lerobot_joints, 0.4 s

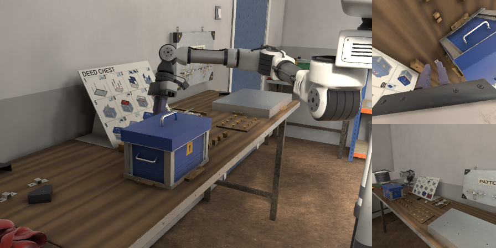R joints 55 98 -90 81 120 -83 -41, 804 -54 118, -4 39 -92, -91 36 19, 18. Torso joints 576. Base. Camera 166 966 445, 44 -85 -28, -89 -46 2
{"j1.pos": 54.5, "j2.pos": 98.5, "j3.pos": -89.9, "j4.pos": 80.9, "j5.pos": 120.0, "j6.pos": -83.4, "j7.pos": -41.0, "grip.pos": 16, "t1.pos": 575.9, "forward.pos": 0.0, "left.pos": 0.0, "turn_left.pos": 0.0}

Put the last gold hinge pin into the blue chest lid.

{"j1.pos": 46.3, "j2.pos": 108.0, "j3.pos": -101.0, "j4.pos": 78.1, "j5.pos": 119.2, "j6.pos": -81.8, "j7.pos": 2.4, "grip.pos": 16, "t1.pos": 575.7, "forward.pos": 0.0, "left.pos": 0.0, "turn_left.pos": 0.0}
